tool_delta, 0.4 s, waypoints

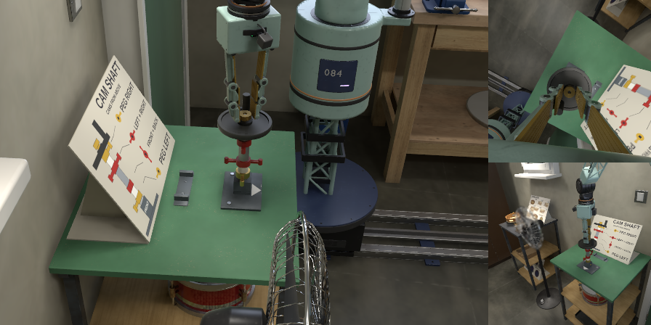R 25 730 1218, 0 100 0, -94 0 -35, 35. Camera 979, 2 59 81, 100 -3 0

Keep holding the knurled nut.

R500499500500500466490
